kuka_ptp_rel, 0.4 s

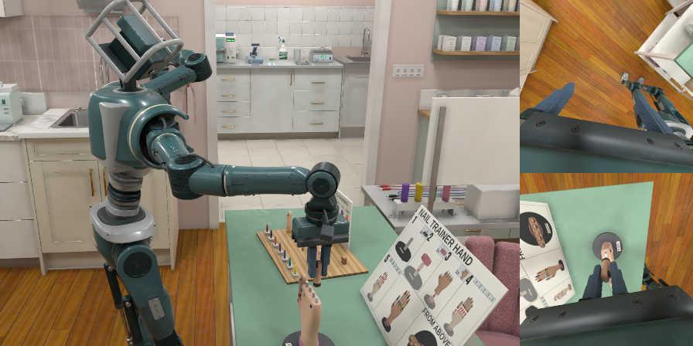R joints 97 103 -88 59 -95 97 -119, 199 -754 240, 0 2 -100, -97 26 0, 16. L joints 112 -9 79 107 65 96 79, 294 494 376, 0 0 -100, 0 -100 0, 110. Torso joints 495. Base. Camera -385 -1530 801, 46 82 -33, 87 -49 1

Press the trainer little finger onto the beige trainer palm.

R: PTP_REL {A1 -0.56, A2 -0.05, A3 -1.77, A4 -0.46, A5 1.29, A6 -1.80, A7 0.17}
R: GRIP(0.5)
